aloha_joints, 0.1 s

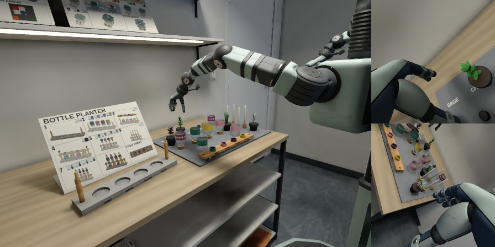R joints 169 -8 -46 121 -69 -34 -42, 391 -236 1131, 0 0 -100, 64 76 0, 81, tips 13 -10 103, 18 89 104, 3 90 105, -11 90 102. L joints 121 32 26 55 41 -16 -29, 659 453 989, -1 0 -100, -87 -50 0, 75, tips 12 5 104, 20 -81 107, 5 -83 105, -8 -34 55. Torso joints 711. Base. Camera -371 777 1218, 90 -32 -28, -35 -94 -5
[2.117, 0.561, 0.454, 0.965, 0.718, -0.279, -0.498, 0.92, 0.012, 0.005, 0.104, 0.020, -0.081, 0.107, 0.005, -0.083, 0.105, -0.008, -0.034, 0.055, 2.954, -0.145, -0.797, 2.110, -1.197, -0.590, -0.733, 1.00, 0.013, -0.010, 0.103, 0.018, 0.089, 0.104, 0.003, 0.090, 0.105, -0.011, 0.090, 0.102, 0.711, 0.000, 0.000, 0.000]

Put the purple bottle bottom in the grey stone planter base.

[2.126, 0.570, 0.454, 0.978, 0.720, -0.272, -0.499, 0.93, 0.013, 0.005, 0.104, 0.020, -0.084, 0.105, 0.005, -0.083, 0.105, -0.008, -0.034, 0.055, 2.963, -0.150, -0.800, 2.119, -1.199, -0.592, -0.736, 1.00, 0.013, -0.010, 0.103, 0.018, 0.089, 0.104, 0.003, 0.090, 0.105, -0.011, 0.090, 0.102, 0.711, 0.024, -0.013, -0.111]
